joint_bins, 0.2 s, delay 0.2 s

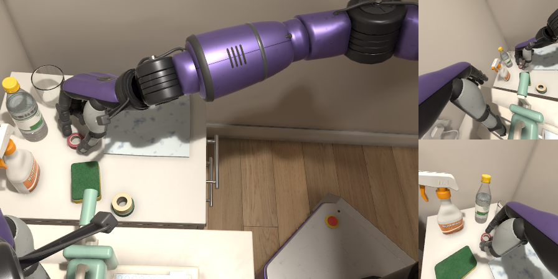R joints 84 -18 -90 46 43 -50 88, 899 381 27, 0 43 -91, 100 0 0, 17, tips 27 52 217, 27 115 219, 11 76 121, -17 71 108, -37 70 97. L joints 31 58 12 121 60 -100 21, 669 626 274, 0 0 -100, -100 0 0, 168, tips 26 18 216, 37 -182 218, 7 -183 219, -22 -184 213, -49 -181 180. Torso joints 258. Camera 372 567 967, 27 -40 -87, -70 -70 10

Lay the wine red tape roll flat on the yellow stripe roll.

133 136 128 155 123 109 146 3 129 128 128 129 128 128 128 128 125 127 128 126 128 129 126 128 128 128 128 128 128 128 255 128 128 128 128 128 128 128 128 128 128 128 128 128 128 128 128
